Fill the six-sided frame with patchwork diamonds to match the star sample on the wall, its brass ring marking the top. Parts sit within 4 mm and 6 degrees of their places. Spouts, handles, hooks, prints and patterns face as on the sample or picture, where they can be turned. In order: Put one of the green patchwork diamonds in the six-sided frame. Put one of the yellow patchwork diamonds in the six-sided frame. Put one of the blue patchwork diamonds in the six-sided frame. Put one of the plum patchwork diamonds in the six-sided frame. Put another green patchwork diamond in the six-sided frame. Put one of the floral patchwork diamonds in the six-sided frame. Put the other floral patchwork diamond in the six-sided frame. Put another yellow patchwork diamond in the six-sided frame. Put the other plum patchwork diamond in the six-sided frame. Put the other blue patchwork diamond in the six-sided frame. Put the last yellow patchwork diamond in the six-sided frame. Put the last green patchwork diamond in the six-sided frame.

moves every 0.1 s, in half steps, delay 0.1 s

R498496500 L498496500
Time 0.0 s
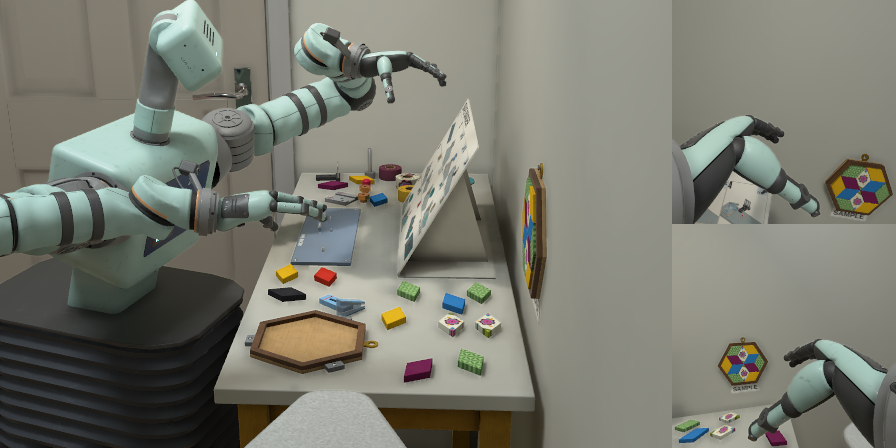C520 R483617578568549554573458446080t513490603i518589604m503590605e371605533 L530589663546550426411527463081t513510603i518411604m503411605e503606751

R497490503 L497490503e498494500
R495476503500500498500e501490498 L493476504500500498500e487474507
R493460504e501478498 L491460504e480454511
R492448502e500462500 L491450504e480448509
R494446501e502458500 L495446503e486452503
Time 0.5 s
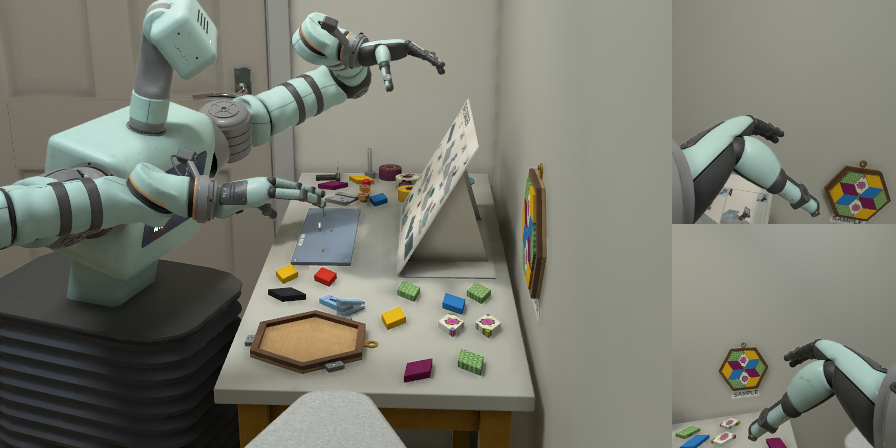C520 R482611579569549554572457446080t513490603i518589604m503590605e370603533 L529582663546549426411527463081t513510603i518411604m503411605e500600753

R498450500e502452501 L498452500e488456501
R500460500e501444504 L502462500e488462503
R500462500e501442504 L500464502e490464502
R498456500e499436506 L499458502e490462500
R499458502e500428508 L498458500e490462500
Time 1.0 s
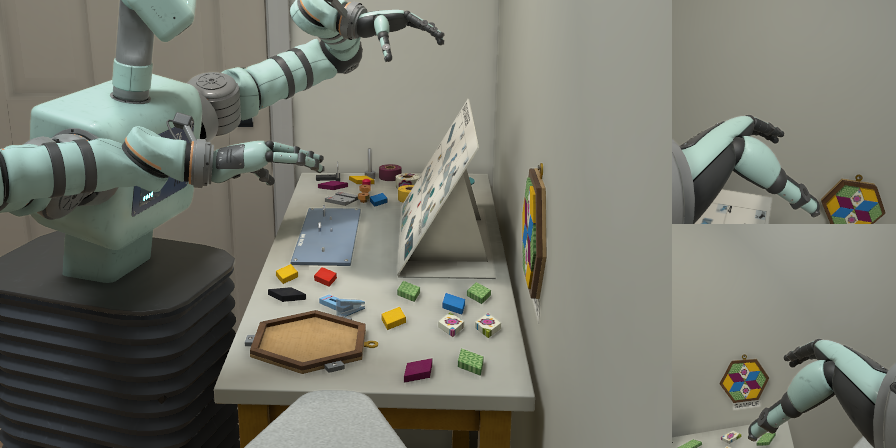C520 R482598579569548554572457446080t513490603i518589604m503590605e370589533 L529570663546549426411527463081t513510603i518411604m503411605e496587754

R498462500e502428510 L500462500e492464500
R500460498e501418514 L502462500e493466498
R500464498e503404522 L502466500e494468499
R500476500e508406523 L502476501e494474501
R500490500500500502500 L502492501500500502500e498492499
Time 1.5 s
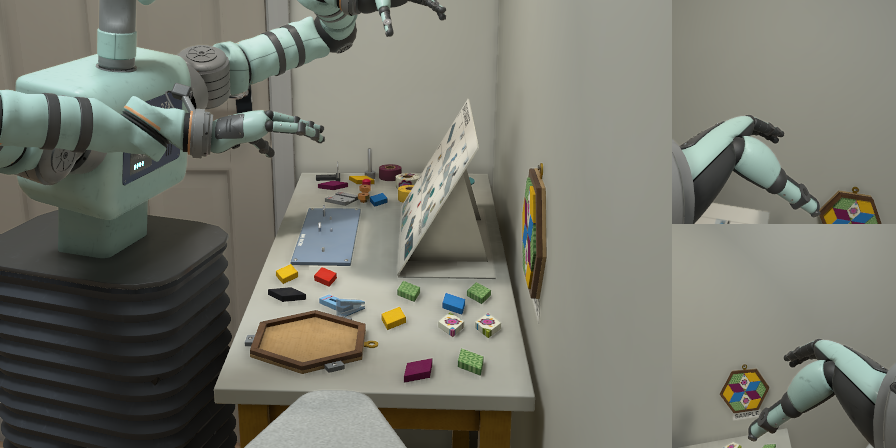C520 R483589578569549554572457446080t513490603i518589604m503590605e370568537 L530560663546550426411527463081t513510603i518411604m503411605e493577754

R499498502
hold
hold
hold
hold
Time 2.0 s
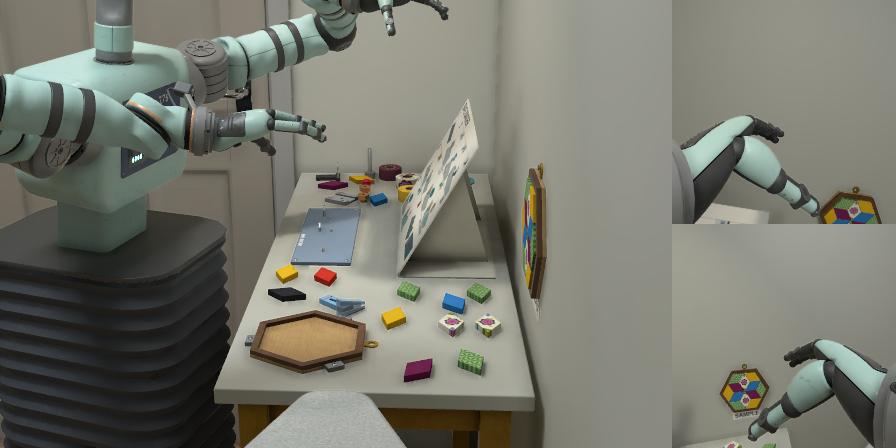C520 R483589578568549554573458446080t513490603i518589604m503590605e371561539 L531560663546550427411526463081t513510603i518411604m503411605e493576754

B501493507
B503480519
B505466532
B507455542
B508448549
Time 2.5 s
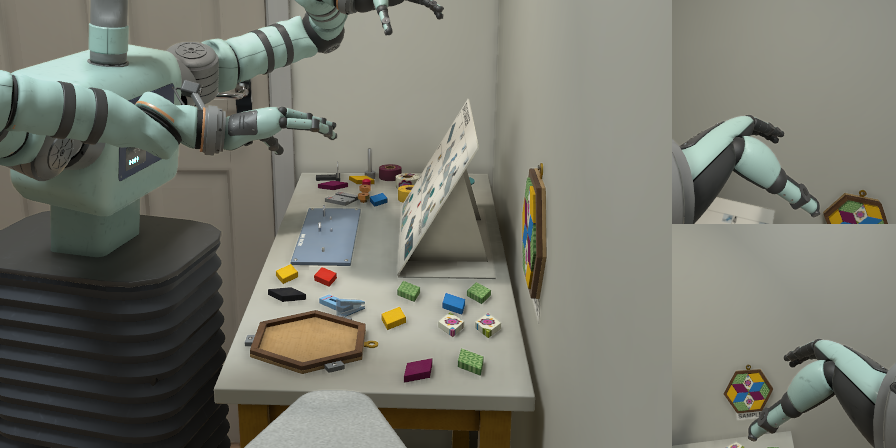C520 R487588576564550558577458452080t513490603i518589604m503590605e376561529 L528560664551550430414526456081t513510603i518411604m503411605e487576751

B509445552
B509446551
B508451547
B506461538
B504474525
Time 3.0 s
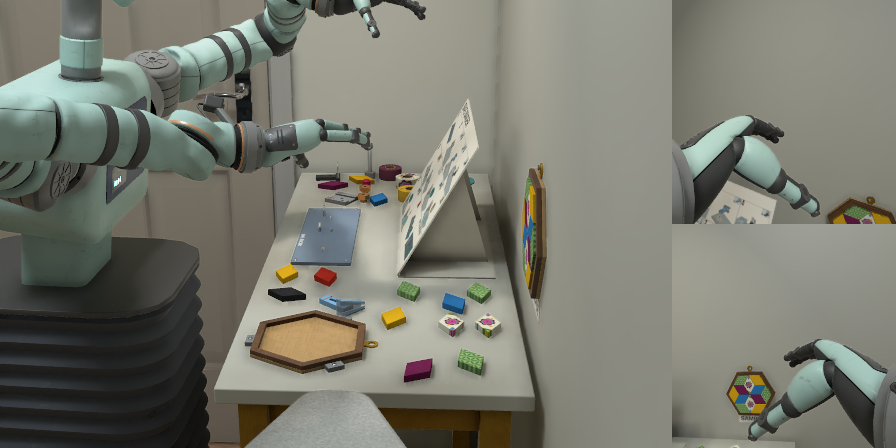C520 R498589564552549570584458466080t513490603i518589604m503590605e398561500 L522560658563550441424527441081t513510603i518411604m503411605e464576738

R497494511 B502488511
hold
hold
hold
hold
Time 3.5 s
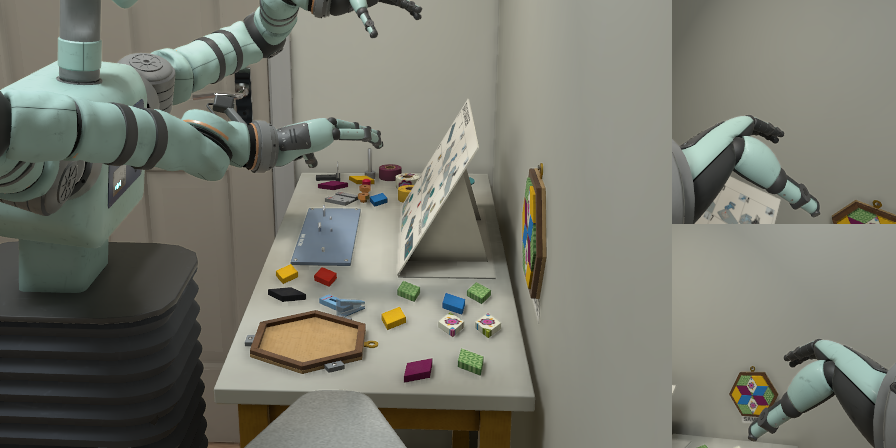C520 R500588565550549571585458470080t513490603i518589604m503590605e405560493 L521560660565550443426526438081t513510603i518411604m503411605e459576735

hold
hold
hold
hold
R495498497499502502500 L492506500
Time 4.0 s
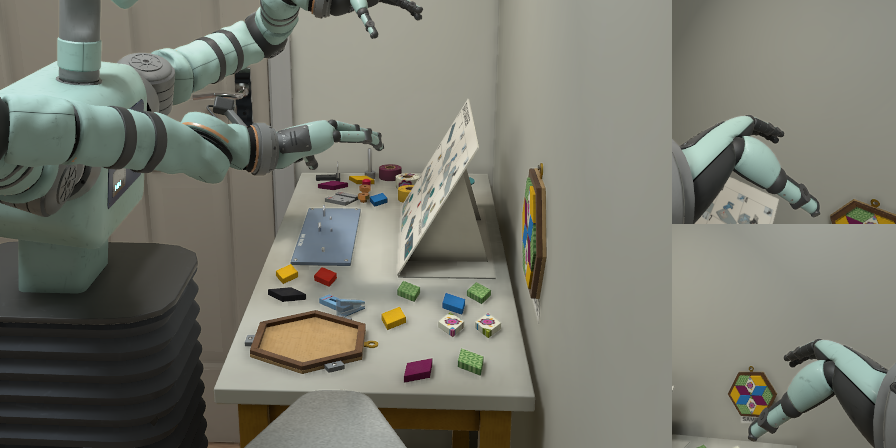C520 R500589563550549572585458469080t513490603i518589604m503590605e404561493 L521560658565550443426527439081t513510603i518411604m503411605e459576735

R495504487 L487516491500502500500
R492510475497504505500 L483530481502504501500
R490516465496506509500 L477542473505506503500
R486522460495506514500 L474552467505506503500
R485524454493508514500 L471558466505508503500
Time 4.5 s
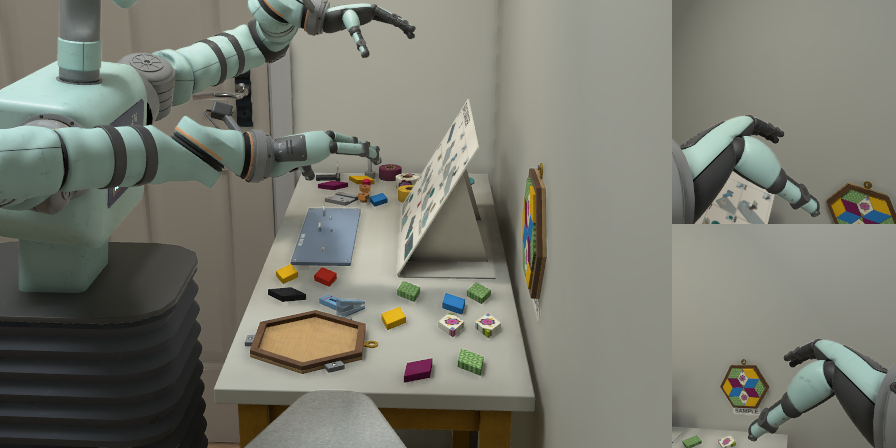C520 R499592557549554568587462467080t513490603i518589604m503590605e401571489 L517569653562552442423527442081t513510603i518411604m503411605e460578734

R485524454493508514500 L470562470505508505500
R487524456493508514500 L473562472505510505500
R487524456493508512500 L477562473505512505500
R487524456493508514500 L480562476507512504500
R489524455493510514500 L485560479508512506500
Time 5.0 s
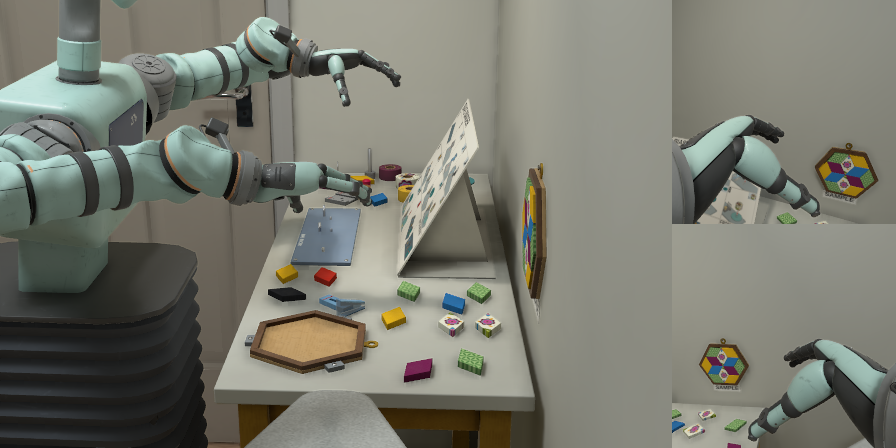C520 R496601544547564561588472462080t513490603i518589604m503590605e393581486 L510587644555558439417527451081t513510603i518411604m503411605e464585731

R489526455493510514500 L487562480508514506500
R487526456493508514500 L490562486510516506500
R487524456493508514500 L496562491512518507500
R487524456493508514500 L501560494513518509500e488520511
R487524456493508514500 L503560497513520509500e485516514
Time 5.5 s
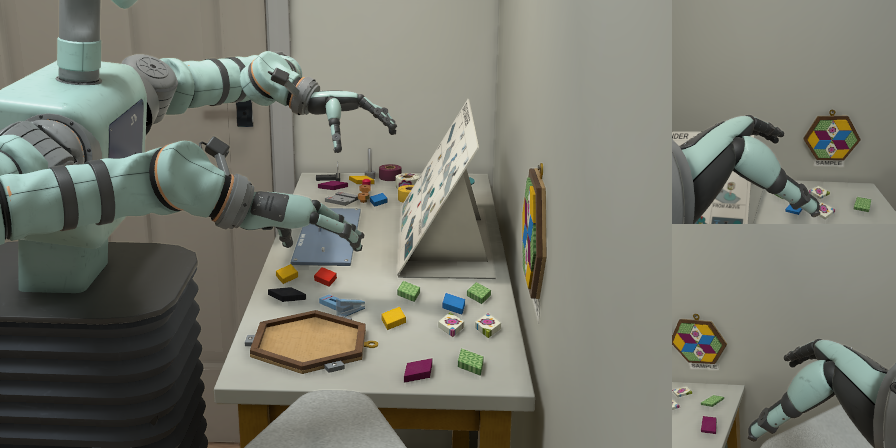C520 R493609531542574553588481456080t513490603i518589604m503590605e387584486 L508606640541567438409525466081t513510603i518411604m503411605e464595732

R489524453493510514500 L508560500513522509500e481516517
R489526455493510514500 L512560505513522509500e481514517
R487524456493508514500 L516562508515524511500e485508514
R489524455493508512500 L519562510515526511500e488504511
R489524455493508512500 L524560513515528511500
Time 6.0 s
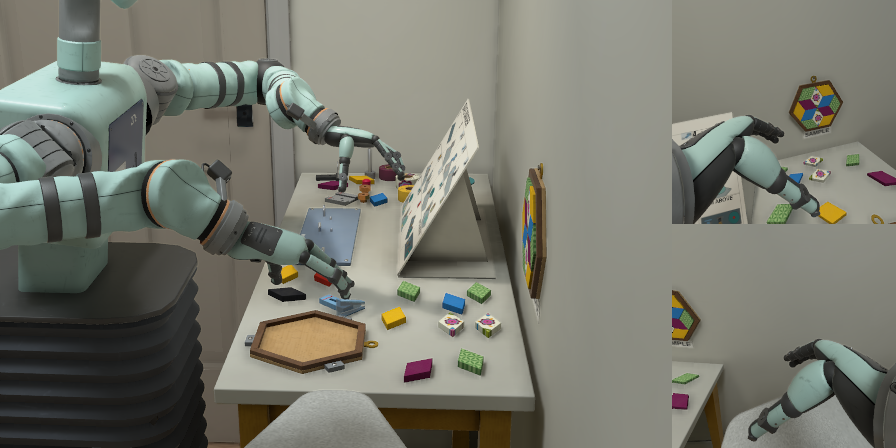C520 R490617517536582545586490450080t513490603i518589604m503590605e384585487 L511624640521578441402518490081t513510603i518411604m503411605e460599735

R489526455493508514500e496488501 L527560516517528512500
R489524455493510514500 L527560518517528512500
R487524456493510514500 L529558518517528512500
R489520462493508512500 L527552516517526510500
R493516469494506510500 L522542513514522507500
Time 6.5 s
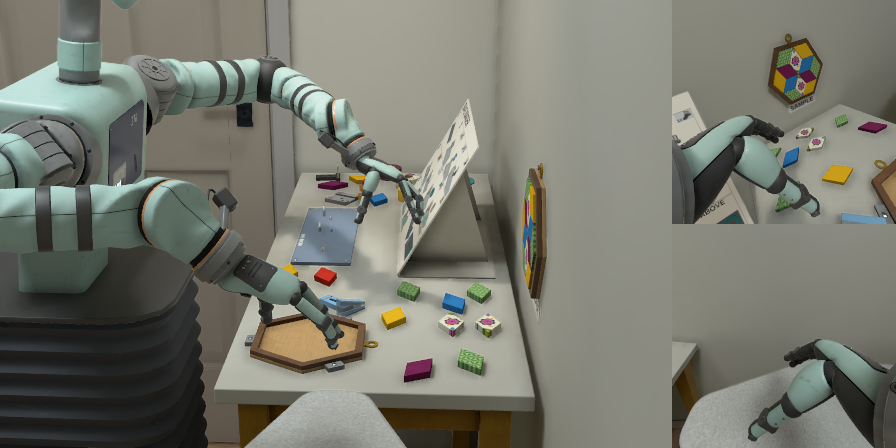C520 R488625504528588537582497443080t513490603i518589604m503590605e382584487 L518642645496588452402506519081t513510603i518411604m503411605e460598735

R494512477496504507500 L515528511510516506500
R495506487497502505500 L508516508507510502500
R495500495 L503506505
hold
L499496502500500500500
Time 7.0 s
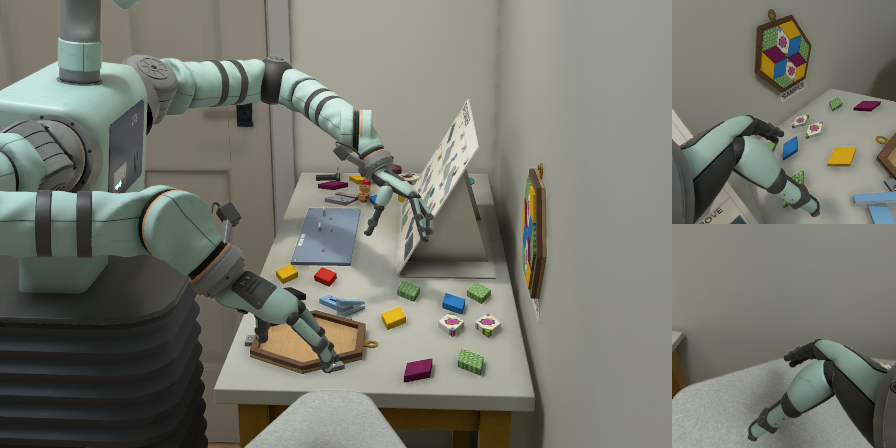C520 R487628499525591534581500442080t513490603i518589604m503590605e383583487 L522649647488590459404501529081t513510603i518411604m503411605e463598733

hold
hold
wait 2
R497494503 L496496501
R497492503
R497494503 L497496503
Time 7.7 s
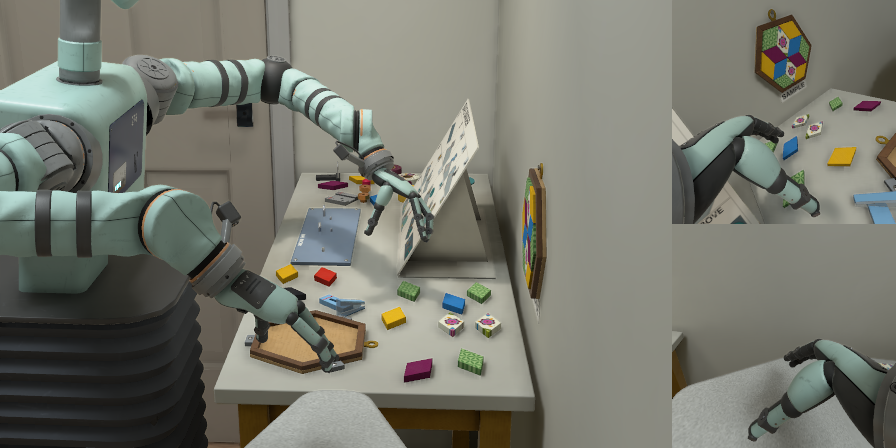C520 R487628499525591534581500442080t513490603i518589604m503590605e383583487 L522648647488590459404500530081t513510603i518411604m503411605e463598733

hold
hold
hold
Li499500500m500504500
Li498500500m500524497
Li496500500m501545480
